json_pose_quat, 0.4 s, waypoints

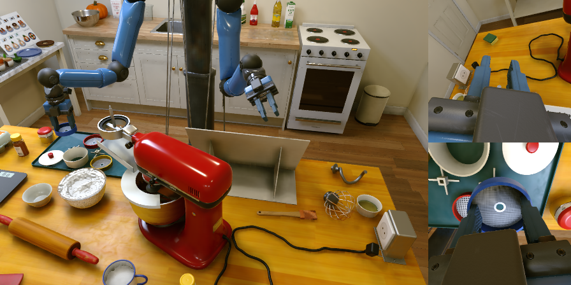R 546 -358 124, 5 3 -100, 37 -93 -1, 58. L 533 493 361, 80 49 -34, 26 -80 -54, 27. Base. Camera 1335 586 837, -76 -26 -60, -33 94 1
{"right": {"position": [0.546, -0.358, 0.124], "rotation": [0.012, -0.981, -0.190, -0.029], "gripper": 0.058}, "left": {"position": [0.533, 0.493, 0.361], "rotation": [0.314, -0.819, 0.024, -0.480], "gripper": 0.027}, "base": [0.000, 0.000, 0.000]}

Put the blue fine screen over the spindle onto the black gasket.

{"right": {"position": [0.616, -0.284, 0.187], "rotation": [0.022, -0.977, -0.201, -0.062], "gripper": 0.061}, "left": {"position": [0.533, 0.493, 0.360], "rotation": [0.313, -0.819, 0.024, -0.480]}}
